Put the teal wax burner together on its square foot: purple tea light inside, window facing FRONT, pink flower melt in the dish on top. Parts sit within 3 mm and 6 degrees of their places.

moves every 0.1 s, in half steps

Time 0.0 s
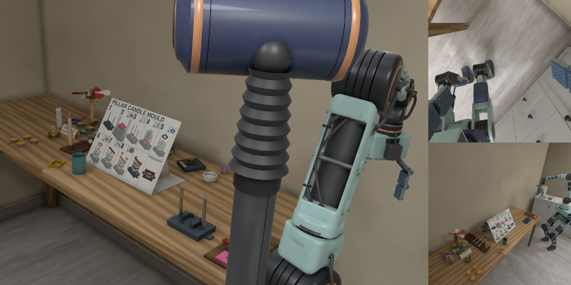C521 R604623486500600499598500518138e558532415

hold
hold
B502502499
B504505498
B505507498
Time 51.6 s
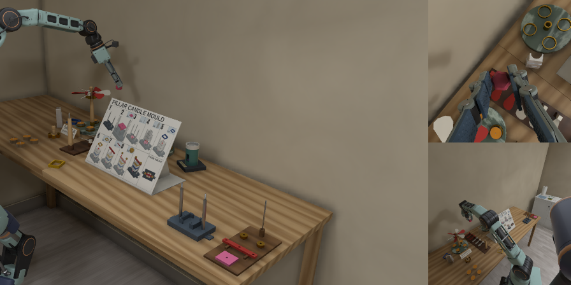C521 R397626755547588510520500402028e299554687

R591528451500512500500
R591534451499512499500
R587540452500512497500
R583544450501510499500
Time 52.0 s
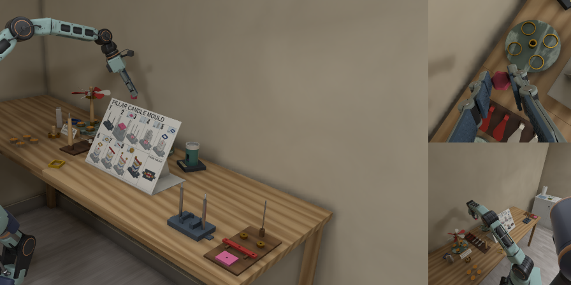C521 R416634744548588505511500401028e311562688

R580548448501508499500
R579548446501506499500
R574536445
R566524444499502499500
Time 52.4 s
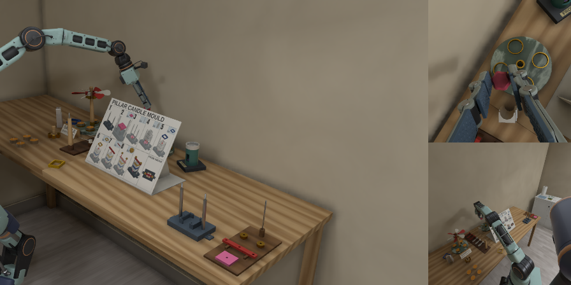C521 R431643733548588504507500400028e323570685

R549510456
R532500472
R514494486
hold
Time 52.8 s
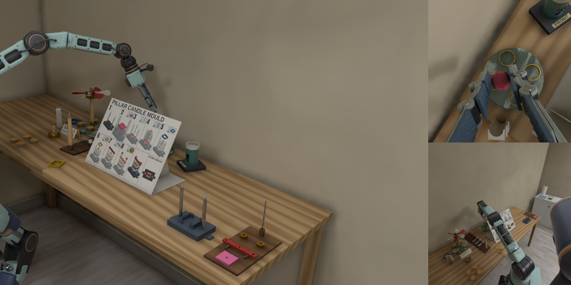C521 R438644726549587503507500400028e328573682

hold
hold
B498497500
B495492500
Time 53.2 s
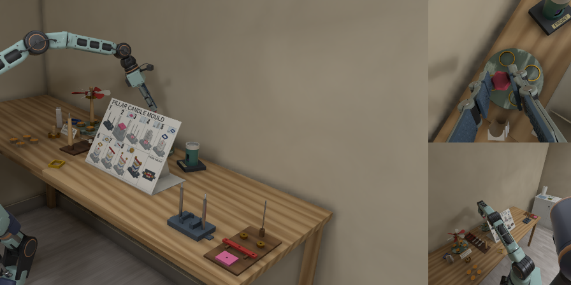C521 R439643726549587503507499400028e328573682

B492487500
R501502499501500501500 B489481500
B486477500
B483473500
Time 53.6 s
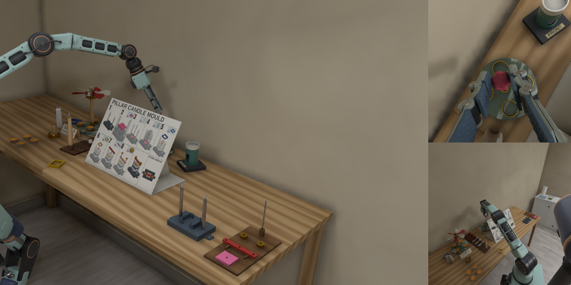C521 R446644718548587503506500400028e335573676

B481470500
B480466501
B479465501
B479464500
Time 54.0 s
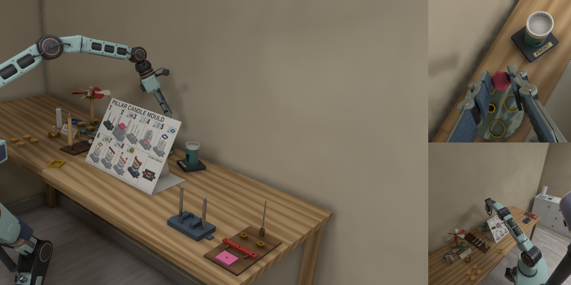C521 R459644707548588503507500400028e347573664

B478464500
B478464500
B479466500
B482470500
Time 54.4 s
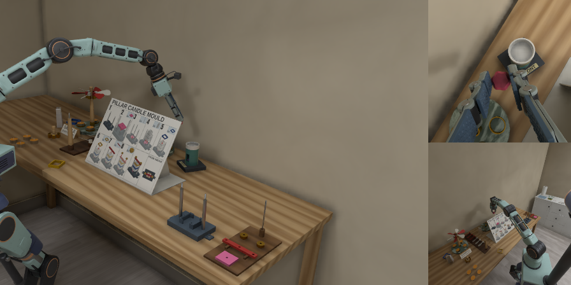C521 R472644694548588503507500400028e360573652

B484472500
B486476500
B488481500
B491486501
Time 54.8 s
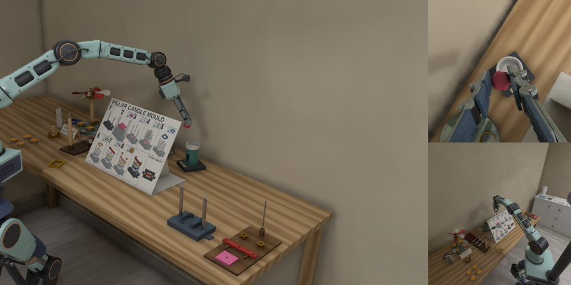C521 R480644687548588503507500400028e369573643

B494491501
hold
hold
hold
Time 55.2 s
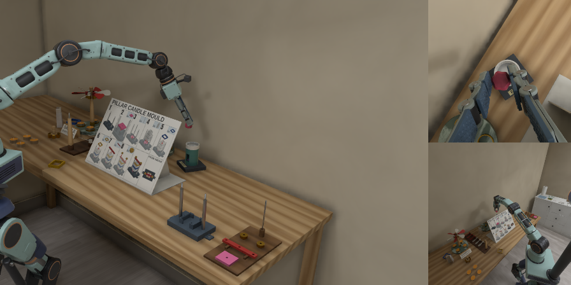C521 R481644686548587503507500400028e371573641

hold
hold
R507516499
R516534496
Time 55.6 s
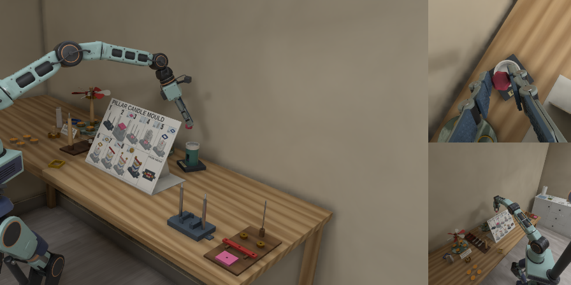C521 R482645686548587503507500400028e371574641

R523554492
R526562489
R518554493
R509538497
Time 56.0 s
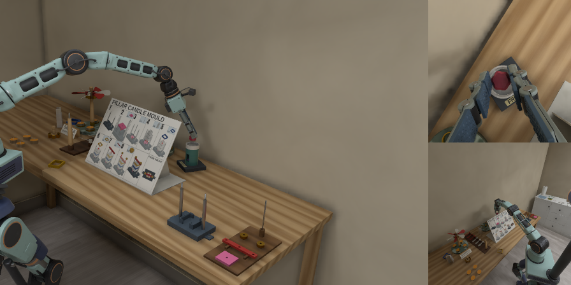C521 R487658684548588503507500400028e376581641

R501518501
R500506500500502500500
hold
hold
hold
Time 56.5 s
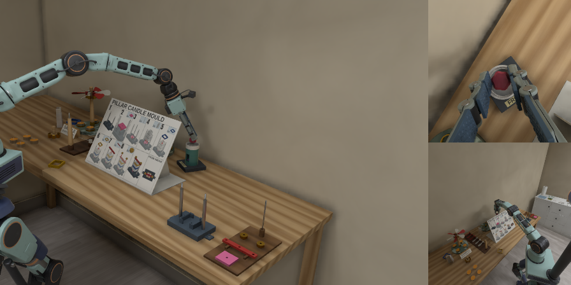C521 R487659684548588503506500400028e376582642

R499502501
R499506501
R499508501
R500508503
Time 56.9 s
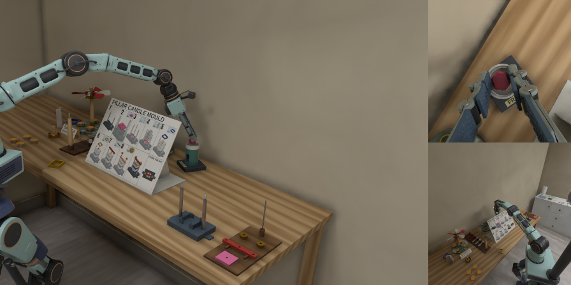C521 R486660684548588503506500400028e376582642

R500508503
R500508500
R499508499
R500508500
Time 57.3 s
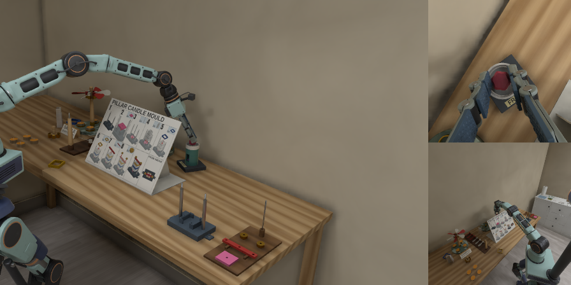C521 R486662684548587503506500400028e376583642

R500510500
R500510500
R500508500
R500506500
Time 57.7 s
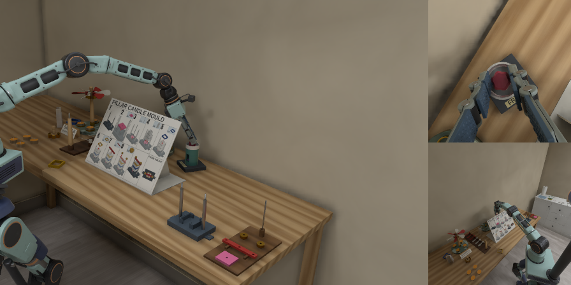C521 R486664684548588503506500400028e376584643

hold
hold
hold
R500500500500500500515
hold
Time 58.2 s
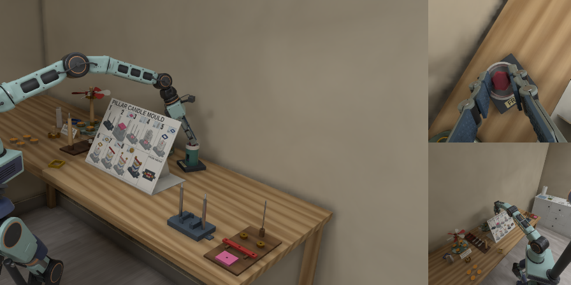C521 R486664684548588503506500400029e376584643

hold
hold
R500490500
R499472499
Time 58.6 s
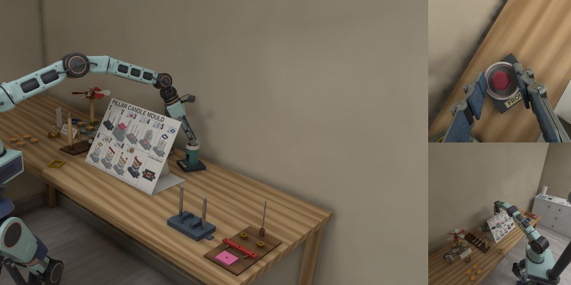C521 R486664684548588503506500400043e376584643

R490444496500500500540
R476422490500500500540
R459414487500500500540
R445422481500500500540
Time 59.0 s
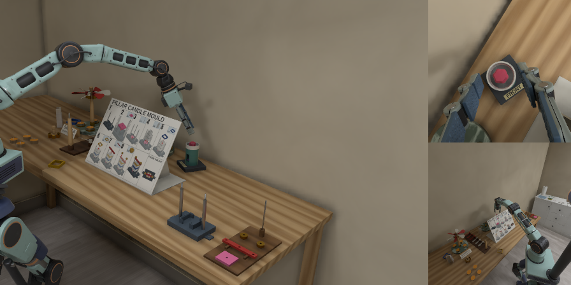C521 R481648682549587503506500400061e370572640

R447444482500500500540
R461462485499500501530
R478480491
R490494496
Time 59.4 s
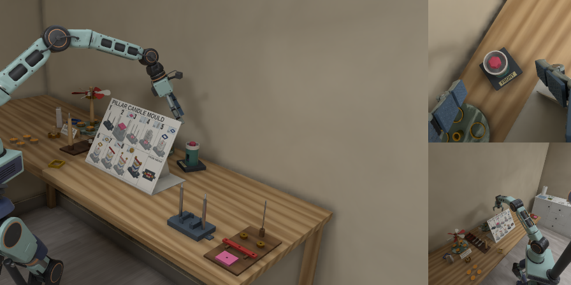C521 R473639679549587503506500400105e362560638

hold
hold
hold
hold
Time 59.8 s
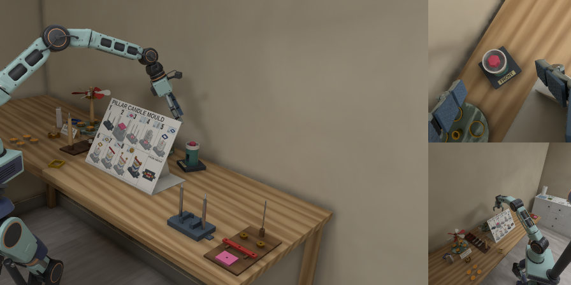C521 R472639679548588503506500400105e362560638

hold
hold
hold
hold
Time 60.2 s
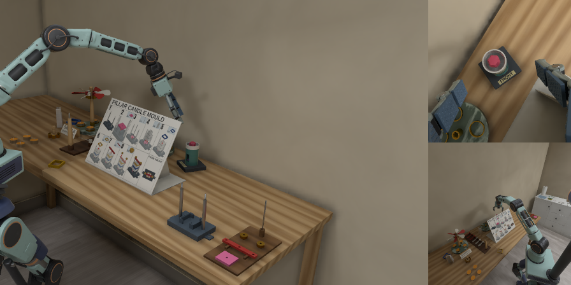C521 R472639679548588503506500400105e362560638

done
